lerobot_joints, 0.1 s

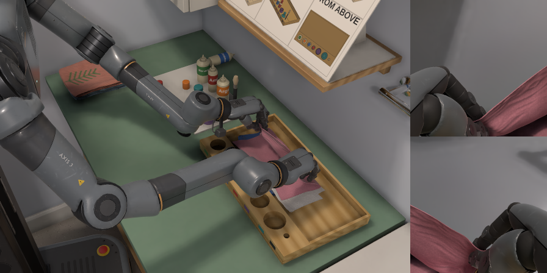R joints 22 24 -25 70 30 -14 9, 721 -202 79, 45 24 -86, 85 18 49, 0, tips 21 51 120, 25 60 127, 6 38 119, -13 48 121. L joints 37 11 -63 58 -36 -52 107, 681 -14 79, 50 -3 -86, -85 -17 -49, 0, tips 14 -41 124, 24 -49 124, 6 -50 125, -13 -47 121. Torso joints 744. Camera 261 -930 991, 19 70 -69, 96 -27 -1
{"right_j1.pos": 21.8, "right_j2.pos": 24.2, "right_j3.pos": -25.4, "right_j4.pos": 69.9, "right_j5.pos": 30.3, "right_j6.pos": -14.4, "right_j7.pos": 9.3, "right_grip.pos": 0, "right_thumb_x.pos": 21.0, "right_thumb_y.pos": 51.0, "right_thumb_z.pos": 120.5, "right_index_x.pos": 24.6, "right_index_y.pos": 60.4, "right_index_z.pos": 127.4, "right_middle_x.pos": 5.6, "right_middle_y.pos": 37.5, "right_middle_z.pos": 118.6, "right_ring_x.pos": -12.6, "right_ring_y.pos": 47.6, "right_ring_z.pos": 121.1, "left_j1.pos": 36.5, "left_j2.pos": 11.0, "left_j3.pos": -63.1, "left_j4.pos": 58.1, "left_j5.pos": -36.1, "left_j6.pos": -52.4, "left_j7.pos": 106.7, "left_grip.pos": 0, "left_thumb_x.pos": 14.5, "left_thumb_y.pos": -40.6, "left_thumb_z.pos": 123.7, "left_index_x.pos": 23.6, "left_index_y.pos": -49.1, "left_index_z.pos": 124.5, "left_middle_x.pos": 5.6, "left_middle_y.pos": -49.7, "left_middle_z.pos": 124.8, "left_ring_x.pos": -12.6, "left_ring_y.pos": -47.2, "left_ring_z.pos": 121.4, "t1.pos": 743.6}

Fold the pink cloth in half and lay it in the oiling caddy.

{"right_j1.pos": 20.2, "right_j2.pos": 24.6, "right_j3.pos": -25.2, "right_j4.pos": 71.4, "right_j5.pos": 29.5, "right_j6.pos": -15.9, "right_j7.pos": 9.6, "right_grip.pos": 0, "right_thumb_x.pos": 22.5, "right_thumb_y.pos": 75.5, "right_thumb_z.pos": 105.4, "right_index_x.pos": 21.6, "right_index_y.pos": 25.5, "right_index_z.pos": 111.7, "right_middle_x.pos": 5.6, "right_middle_y.pos": 37.9, "right_middle_z.pos": 118.8, "right_ring_x.pos": -13.1, "right_ring_y.pos": 47.5, "right_ring_z.pos": 121.1, "left_j1.pos": 35.1, "left_j2.pos": 10.9, "left_j3.pos": -63.0, "left_j4.pos": 59.6, "left_j5.pos": -35.4, "left_j6.pos": -53.2, "left_j7.pos": 105.5, "left_grip.pos": 0, "left_thumb_x.pos": 22.2, "left_thumb_y.pos": -78.6, "left_thumb_z.pos": 102.8, "left_index_x.pos": 21.9, "left_index_y.pos": -26.9, "left_index_z.pos": 112.3, "left_middle_x.pos": 5.6, "left_middle_y.pos": -37.6, "left_middle_z.pos": 118.1, "left_ring_x.pos": -12.1, "left_ring_y.pos": -47.2, "left_ring_z.pos": 121.4, "t1.pos": 743.6}
